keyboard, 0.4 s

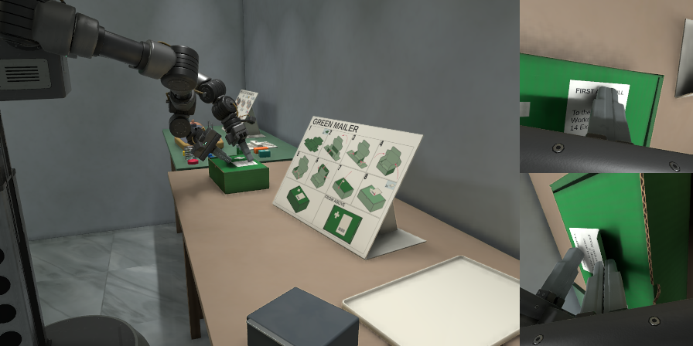R -125 322 1385, 72 64 26, -60 77 -22, 0. L -44 327 1415, 44 85 -31, 24 -44 -87, 0. Base. Camera 1200, -1 26 97, 100 2 0

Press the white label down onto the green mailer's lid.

R> z11
